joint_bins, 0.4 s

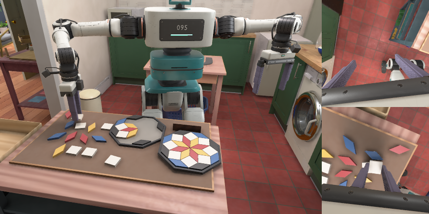R joints 105 96 -116 114 -96 81 -68, 326 -475 56, 0 -1 -100, -100 6 0, 41. L joints 116 81 -108 123 -82 94 -127, 350 360 166, 0 0 -100, 20 -98 0, 128. Torso joints 255. Base. Camera 1180 -199 545, -88 9 -48, 10 100 1

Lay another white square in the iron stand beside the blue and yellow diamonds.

124 91 121 167 124 118 219 71 125 128 131 128 127 128 128 255 129 128 128 128
